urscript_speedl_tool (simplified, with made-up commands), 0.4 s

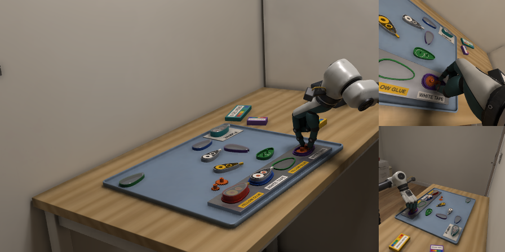R 283 507 1327, 0 100 0, -60 0 80, 4, tips 15 33 125, 16 59 126, 7 44 66, -10 41 59, -22 40 54. Base. Camera 546, -2 31 95, 100 8 0

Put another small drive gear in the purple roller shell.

speedl(in_tool([0.000, 0.000, 0.000, 0.00, 0.00, 0.00]), a=5)
rq_move(219)
set_thumb([0.000, -0.004, 0.000])
set_index([-0.001, 0.007, 0.000])
set_middle([0.000, 0.000, 0.007])
set_ring([0.000, -0.001, 0.007])
set_little([0.000, -0.003, 0.012])
set_base([0.000, 0.000, 0.000])
